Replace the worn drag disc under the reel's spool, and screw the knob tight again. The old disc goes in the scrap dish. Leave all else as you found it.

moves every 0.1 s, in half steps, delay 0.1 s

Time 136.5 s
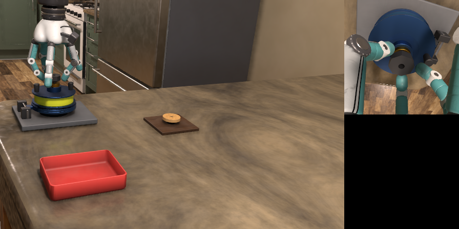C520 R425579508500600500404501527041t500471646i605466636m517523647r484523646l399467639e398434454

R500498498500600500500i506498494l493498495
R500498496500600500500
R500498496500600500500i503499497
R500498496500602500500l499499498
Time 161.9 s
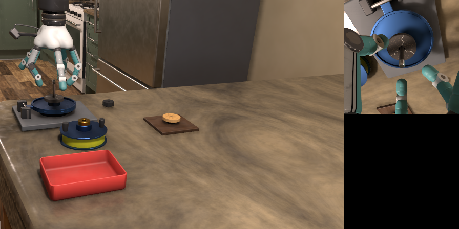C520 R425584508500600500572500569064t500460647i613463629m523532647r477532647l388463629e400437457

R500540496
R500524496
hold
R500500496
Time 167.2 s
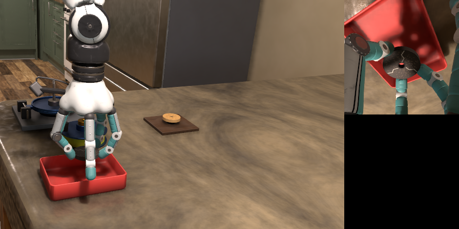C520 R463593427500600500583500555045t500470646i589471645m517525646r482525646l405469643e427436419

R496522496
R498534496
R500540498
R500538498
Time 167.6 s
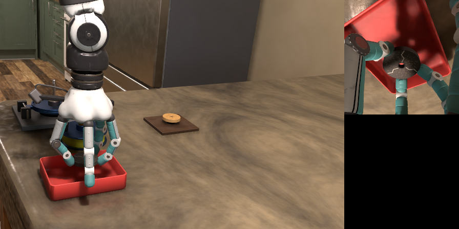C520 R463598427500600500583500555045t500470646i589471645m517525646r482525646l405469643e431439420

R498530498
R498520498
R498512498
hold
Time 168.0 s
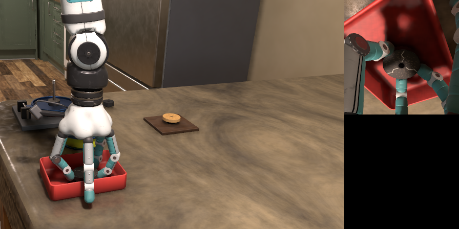C520 R463605427500600500583500555045t500470646i589471645m517525646r482525646l405469643e437444421

hold
hold
Rt500514493m493488494r508488494l496499498
Rt500505498m497496498r503496498l499500499
Rt500499500m500501500r500501500l501500500
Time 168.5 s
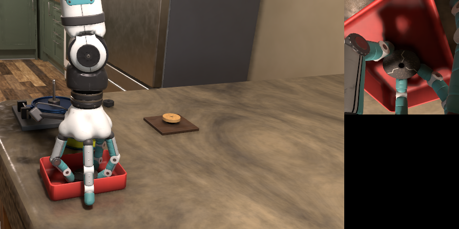C520 R463606427500600500583500555045t500470646i589471645m518525646r482525646l405469643e437445421

Rm500501500
Rm500501500r499501500l500500501
R498496500t500500499m500501500l498500499
R498486500t500497500i504499498m502502500r498502500l496499498
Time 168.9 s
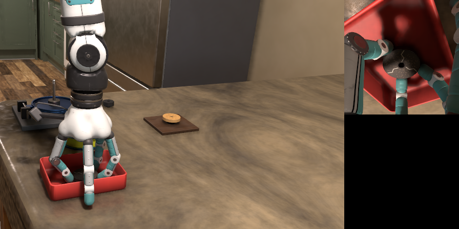C520 R463606427500600500583500555049t500468646i589471645m519527646r481526646l405469643e437445421

R498472498t500492500i510497495m505506500r496506500l492497495
R500454498i513496492m504505500r496505500l489496492
R502444504i513496492l493498495
R508448520i511496492l495498496
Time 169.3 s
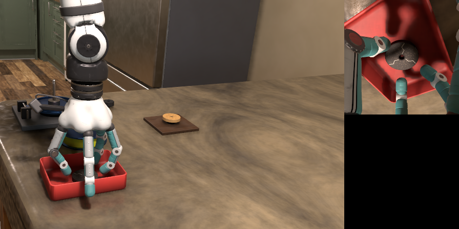C520 R463600427500600500583500555060t500462646i597469641m522531646r477531646l398467638e433440420

R519456540i508497494m501500500l496499496
R533464565500498500500i507497494l496499496
R544474585i506498495
R548484593500498502500
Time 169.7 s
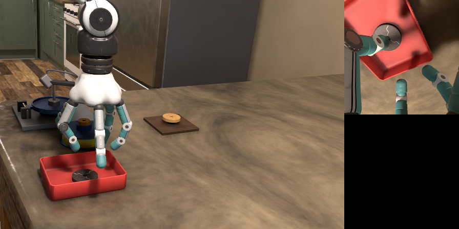C520 R468590436500600500583500556063t500460646i609465632m523532646r476532646l394466635e426435423

R550490595
R550496595500498500500
R548500595502496498500
R548502593
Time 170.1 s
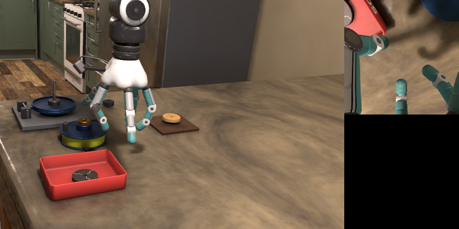C520 R479588457499600499582501557063t500460646i613463629m523532646r476532646l394466636e428440433

R550504593502498500500
R550508593500498500500
R548510595
R548512595502498500500
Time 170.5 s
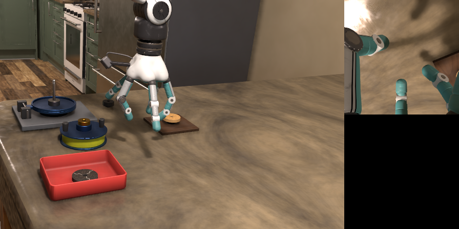C520 R490589479500600499581501559063t500460646i613463629m523532646r476532646l394466636e433450443

R548514591
R546514587502498498500
R544514583
R535514569502498498500
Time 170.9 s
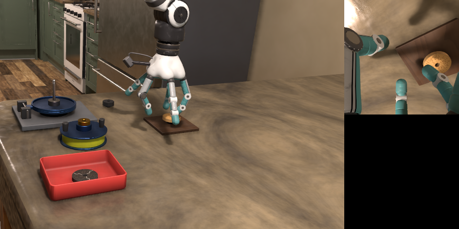C520 R501593500499600499580501560063t500460646i613463629m523532646r476532646l394466636e438465453

R527514551
R519510532
R510508516
R504504506
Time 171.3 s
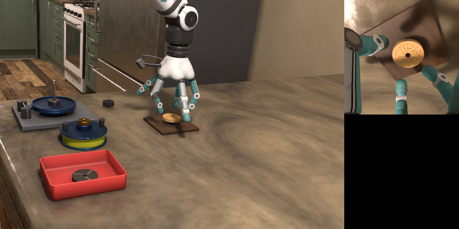C520 R508596512500600499580500560063t500460646i613463629m523532646r476532646l394466636e440477459

R500500500500500500500
hold
R498498498
R498500498
R496510502
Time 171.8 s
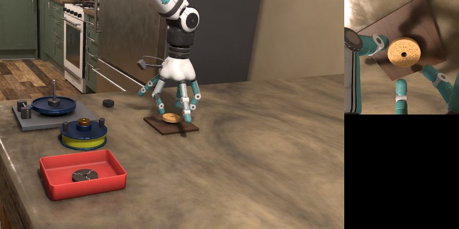C520 R508597513500600500580500560063t500460646i613463629m523532646r476532646l394466636e441479460

R496522504
R496526502
R498524500
R500514498
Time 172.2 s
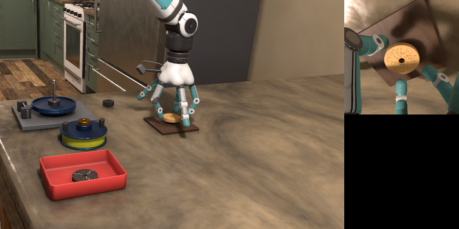C520 R508601514500600499580501560063t500460646i613463629m523532646r476532646l394466636e441482461

R500502498
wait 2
Rt500502500m498498500r502498500l493497493
Rt500505500m496495500r504495500
Rt500509500m497497500r506492500
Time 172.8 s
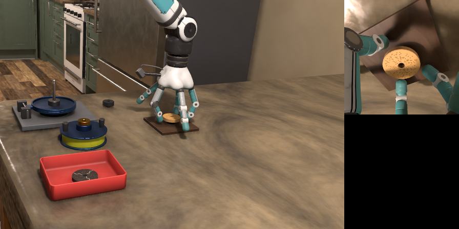C520 R508603514500600500580500560063t500461646i613463629m523532646r476532646l394466635e441484461

Rt500503500m497496500r503496500
Rt500503501m498496500r503496500
R498498498500498500500t500503500m498496500
Rt500506498i499500501m497496498r504495498l496499496
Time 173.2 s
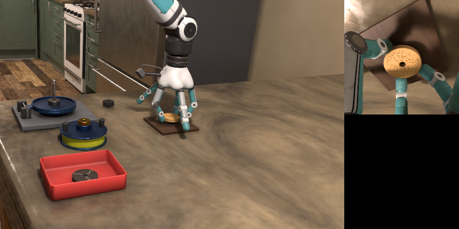C520 R508603514500600500580500560050t500467646i613463629m519527646r481526646l392464633e441484461

Rt500519491i495502504m490487493r510486492l498500499
Rt500529483i494502505m484479486r516478485l502501501
R500496498t500527485i494502505m486480488r515480487l504502504
R496488496t500527485i494502505m486479488r515479488l506502505
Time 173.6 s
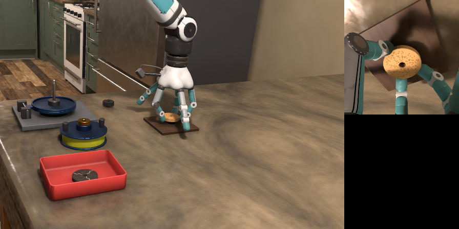C520 R508603514500600499579500561044t500470645i609465632m518525645r483524645l392465633e441484461

R488478496t500528484i494502505m485478487r516478487l506502505
R464468497t500529483i494502504m484477486r516477486l506502505
R438462493500498500500i494502504l503501502
R416456492500496500500t500528484i494502504m485478487r515478486l502500501
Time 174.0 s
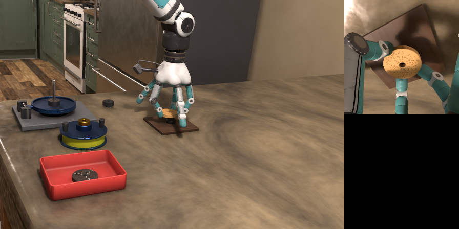C520 R504599514500600500579500561044t500470645i602467638m518525645r483524646l398467639e439478461

R402454490500496500500i493502504
R396456490500496502500i493502504m485479487
R396458490500496502500
R398460490500496502500t500527485i495502503m486479488r515479487
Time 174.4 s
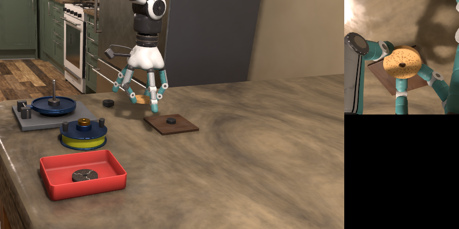C520 R483590513500600500577500564044t500470645i594469643m518525645r483524646l404468642e428459459

R396462490500496502500
R396464490500496500500
R394464490500494500500
R394468490
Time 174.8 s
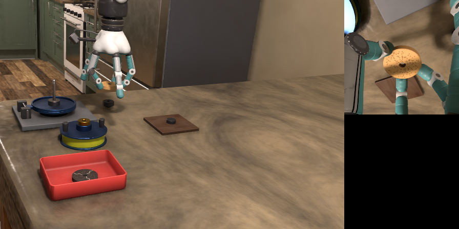C520 R460582511501600500575499566044t500470645i590471645m518525645r483524646l404468643e415445456

R396472490500496502500
R402478490500496502500
R412486492
R430498491500498502500
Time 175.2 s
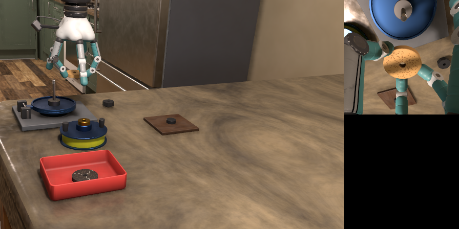C520 R434575509501600500573499568044t500470645i589471645m518525645r483524646l404468643e400434452

R452510493
R476516497
R492516496
R498508496
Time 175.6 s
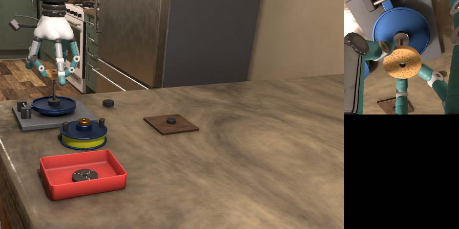C520 R425578509500600500572500569044t500470645i589471645m518525645r483524646l404468643e398434453

hold
hold
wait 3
R502500496
hold
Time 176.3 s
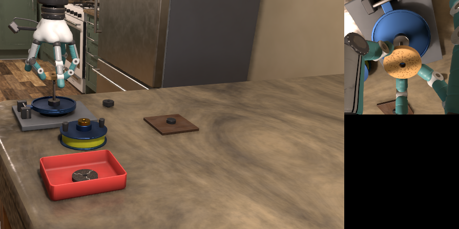C520 R425579509500600500572500569044t500470645i589471645m518525645r483524646l404468643e398434454

R502498496
hold
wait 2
R502500496
R502502496
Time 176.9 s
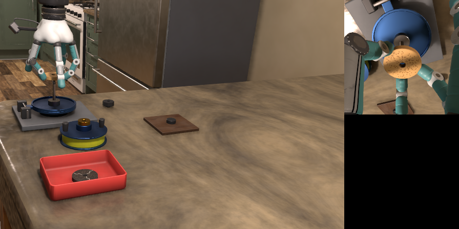C520 R425579508500600500572500569044t500470645i589471645m518525645r483524646l404468643e398434454

R502502496
R502504498
R500506498
R500508496
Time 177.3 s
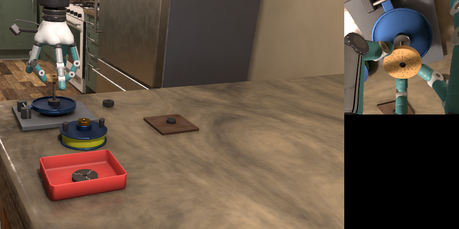C520 R426580508500600500572500569044t500470645i589471645m518525645r483524646l404468643e398435454

R500506496
R500504496
R500500498
hold
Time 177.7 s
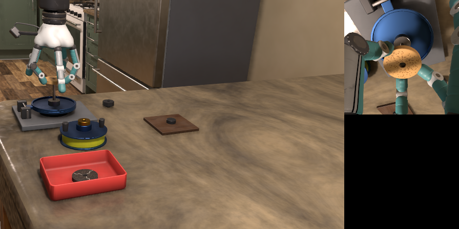C520 R426582508500600500572500569044t500470645i589471645m518525645r483524646l404468643e399436455

hold
R500508496
R500522496
R500534498
R500542498
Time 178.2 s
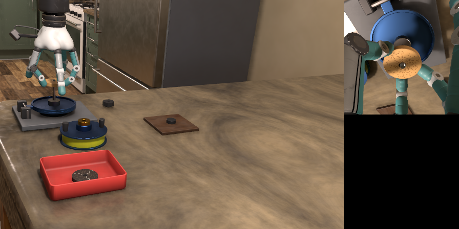C520 R426584508500600500572500569044t500470645i589471645m518525645r483524646l404468643e400437457

R500540498
R500532496
R500520496
R500510496
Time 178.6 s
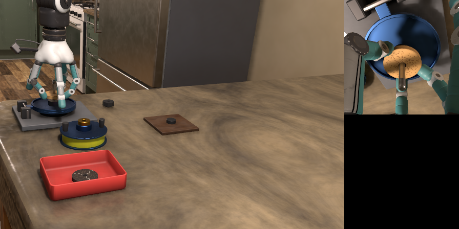C520 R426593508500600500572500569044t500470645i589471645m518525645r483524646l404468643e402442462

R502504498
hold
hold
Rt500521490m489484492r511483491l497499498
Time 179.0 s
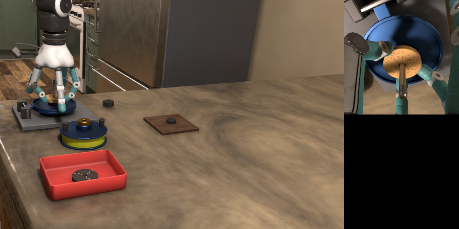C520 R426595508500600500572500569044t500470645i589471645m518525645r483524646l404468643e403443463

Rt500507498m496494498r504494498l499500499
Rt500499500m500501500r500500501l499500500
Rr500501500
Rt500500499m500501499r500501499
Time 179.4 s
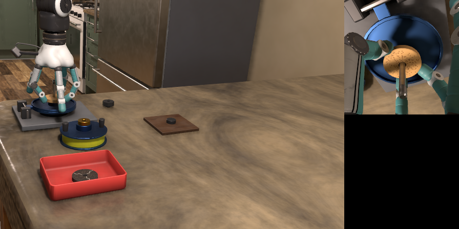C520 R426594508500600500572500569046t500468646i589471645m519526646r483524646l405469643e403443463

R500496496500498500500t500500499r500501499
R500486496t500497500i503499498m502502500r498503500l498499499
R500470498t500496500m503503500r497503500
R500448498t500497500m502502500
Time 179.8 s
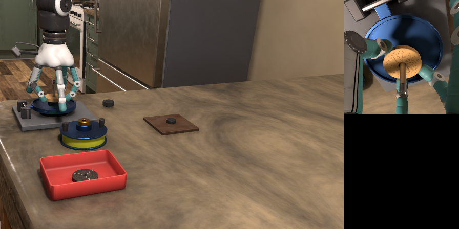C520 R426594508500600500572500570050t500466645i590471645m519527645r482526646l403468642e403443462

R498432496t500499500i510497494r497503500l493498495
R500432496t500499501i513496492m501501501l494498496
R504442494500498500500i513496492l490497492
R514458482500488500500t500499501i511496492m501501501l494498495
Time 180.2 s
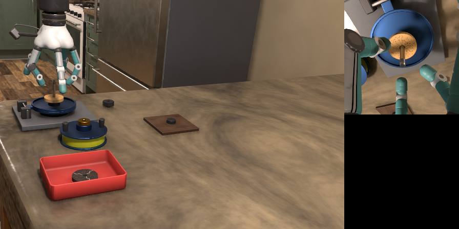C520 R426579508500600501572499570058t500463646i601467638m522530646r478530646l398466638e398434453

R525476467500476500500i509497493l494498495
R541494447500456500500i506498494l493498494
R555508431500436500500
R560522425500428500500
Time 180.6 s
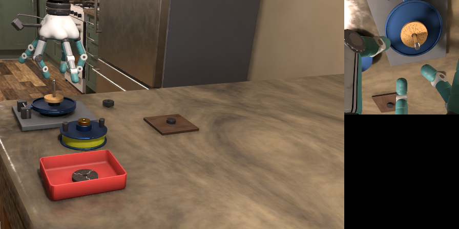C520 R431575501500600501556500583059t500462647i611464631m522530646r478530646l391464632e399431448

R558530423498426500500i504499496
R556536427498426498500i504499496
R553538433500430498500
R543536443500446500500
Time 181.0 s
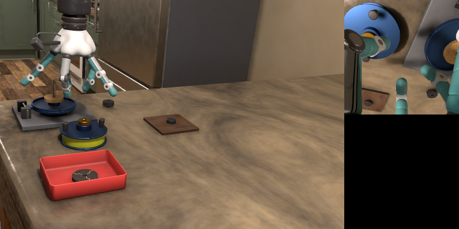C520 R444582485499600500504500600059t500462647i609465632m522530646r478530646l387463629e408433444

R533530455500464500500
R519522472500480498500
R510514486
R504508492
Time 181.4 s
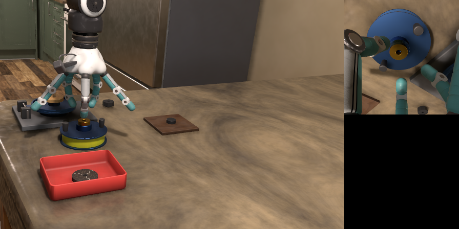C520 R452589476499600501474499597059t500462647i609465633m522530646r478530646l387463629e416436443

hold
R500498498500500500500
hold
hold
R500508498t500501500m499499500
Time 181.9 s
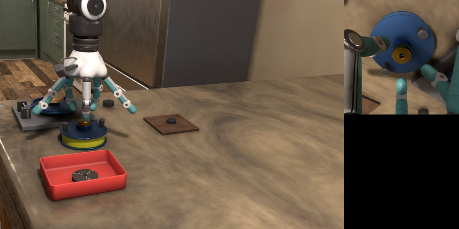C520 R453590475500600500473500596059t500462647i609465633m522530646r478530646l387463629e417437443

R500518500t500505500m497496500r502497500
R498528500
R498534498t500504500m497496500
R500528498t500502500r502497501
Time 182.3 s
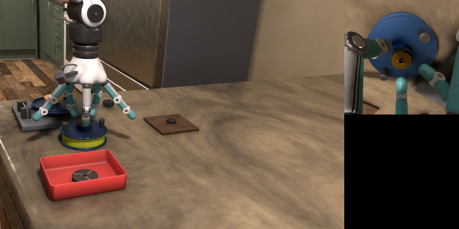C520 R452595475499600500473500596052t500467647i609465633m520527647r480528646l387463629e419440446

R500516498t500507498i503499497m496495498r503496499l501500501
Rt500501500i504498496m499500500r500500501l500500499
Rt500501500m499500500r501499500
R500498498t500497501m501502501
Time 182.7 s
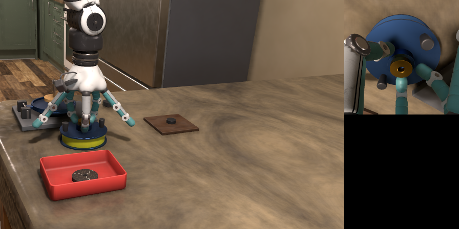C520 R452598475500600500473500596045t500471646i609464632m517524646r481526646l389464631e421443448

Ri504499496
Rt500501500i503499498m500499500r501499500
Rt500505500m498496500r503496500
Rt500509500m495493500r505493500l496499496
Rt500505500m497496500r503496500
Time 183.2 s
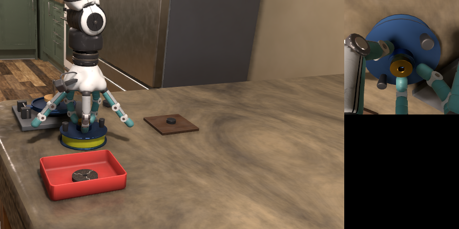C520 R453598475500600500473500596043t500471646i612464630m517524646r482525647l391465633e421443448

R500498498500498500500t500505500m497496500r503496500
Rt500506497m497496498r503495498
Rt500519489i497501503m490486491r510485491l499500499
Rt500530479i494502505m484478483r516477483l502500501
